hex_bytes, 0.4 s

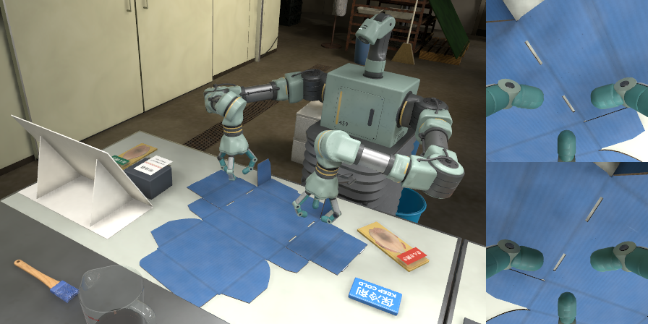R 4 721 1184, 9 99 -6, 74 -10 -66, 47, tips 0 -32 133, 27 16 133, -27 16 132. L 234 721 981, -7 99 8, 74 11 -66, 47, tips 0 32 133, 27 -16 133, -27 -16 133. Base. Camera 803, 2 49 87, 100 -4 0

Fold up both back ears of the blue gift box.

3E963C9B57A77F67FAAC38008008008008008008008008003C99639C084B809800AB6800800800800800800800800800800800800
